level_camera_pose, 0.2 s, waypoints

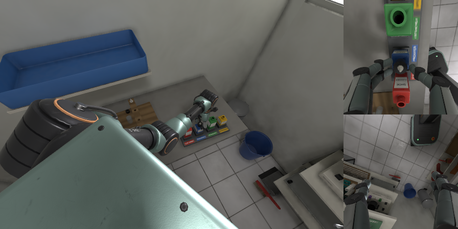R 515 508 -83, 0 100 0, -77 0 64, 126, tips 0 -75 146, 12 74 147, -12 74 147. L 170 756 458, -1 100 1, 28 1 -96, 34, tips 0 26 145, 12 -25 146, -12 -25 147. Base. Head 40 55. Camera 875, 0 82 57, 100 0 0
R629627229500600500423500564126t500500500i500500500m500500500 L543689364499600501528501404034t500500500i500500500m500500500 B500500500 E500500

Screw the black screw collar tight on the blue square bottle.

L543689365499600501571501429034t500499500m500501500 E499500
